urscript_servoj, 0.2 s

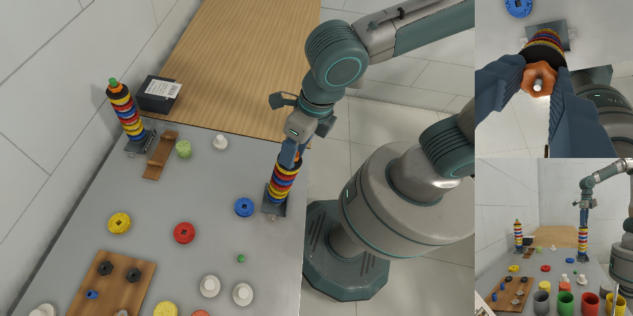R joints -32 4 111 0 64 -135, 393 223 242, 0 0 -100, -23 -97 0, 29. Torso joints 89. Camera 384 591 714, 21 -51 -83, -90 -44 4
servoj([-0.5530, 0.0707, 1.9456, -0.0034, 1.1225, -2.3522])
rq_move(172)
set_torso([0.089])

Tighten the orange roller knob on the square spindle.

servoj([-0.5558, 0.0699, 1.9459, -0.0037, 1.1246, -2.2619])
rq_move(255)
